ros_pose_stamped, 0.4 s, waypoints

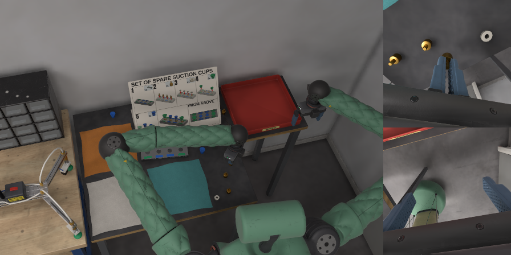R 600 -434 1049, 0 0 -100, 0 -100 0, 110. L 543 -78 933, 0 0 -100, 71 -71 0, 7. Base. Camera -329 409 2602, 54 -18 -82, -26 -96 4
right_pose: {position: {x: 0.5995, y: -0.4342, z: 1.0495}, orientation: {x: -1.000, y: 0.000, z: 0.001, w: 0.001}}
right_gripper: {position: 0.1100}
left_pose: {position: {x: 0.5434, y: -0.0778, z: 0.9327}, orientation: {x: -0.924, y: -0.383, z: -0.001, w: 0.000}}
left_gripper: {position: 0.0067}
base: {forward: 0.0000, left: 0.0000, turn_left: 0.000}

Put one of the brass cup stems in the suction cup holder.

right_pose: {position: {x: 0.5998, y: -0.4334, z: 1.0496}, orientation: {x: -1.000, y: 0.000, z: 0.002, w: 0.001}}
left_pose: {position: {x: 0.6096, y: 0.0606, z: 0.9426}, orientation: {x: -0.923, y: -0.384, z: 0.000, w: 0.001}}
left_gripper: {position: 0.0000}
base: {forward: 0.0002, left: 0.0001, turn_left: 0.000}
